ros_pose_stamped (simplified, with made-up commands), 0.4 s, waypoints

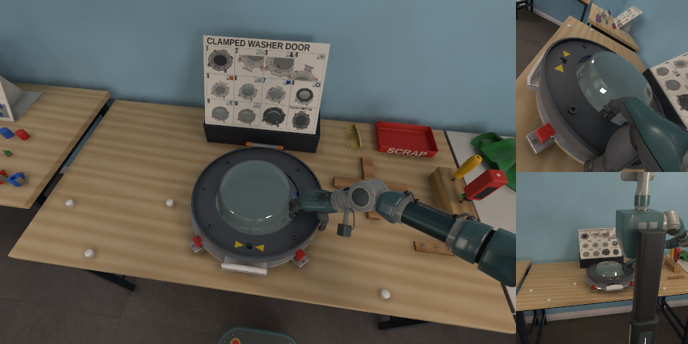R 454 -98 899, -9 5 -99, 38 92 2, 75, tips 15 1 125, 24 92 125, 6 91 125, -10 40 64, -21 39 57. Base. Camera 125 4 1604, 56 8 -82, 13 -99 0
pose: {position: {x: 0.4537, y: -0.0981, z: 0.8986}, orientation: {x: -0.194, y: -0.980, z: -0.018, w: 0.050}}
gripper: {position: 0.0754}
thumb: {thumb_x: 0.0146, thumb_y: 0.0011, thumb_z: 0.1247}
index: {index_x: 0.0237, index_y: 0.0921, index_z: 0.1255}
middle: {middle_x: 0.0061, middle_y: 0.0908, middle_z: 0.1253}
ring: {ring_x: -0.0097, ring_y: 0.0402, ring_z: 0.0637}
little: {little_x: -0.0214, little_y: 0.0395, little_z: 0.0570}
base: {forward: 0.0000, left: 0.0000, turn_left: 0.000}

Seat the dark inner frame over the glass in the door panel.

pose: {position: {x: 0.4520, y: -0.0961, z: 0.9212}, orientation: {x: -0.194, y: -0.979, z: -0.037, w: 0.048}}
gripper: {position: 0.0770}
thumb: {thumb_x: 0.0146, thumb_y: 0.0009, thumb_z: 0.1248}
index: {index_x: 0.0237, index_y: 0.0925, index_z: 0.1254}
middle: {middle_x: 0.0062, middle_y: 0.0953, middle_z: 0.1252}
ring: {ring_x: -0.0097, ring_y: 0.0402, ring_z: 0.0657}
little: {little_x: -0.0214, little_y: 0.0395, little_z: 0.0590}
base: {forward: 0.0000, left: -0.0001, turn_left: 0.000}
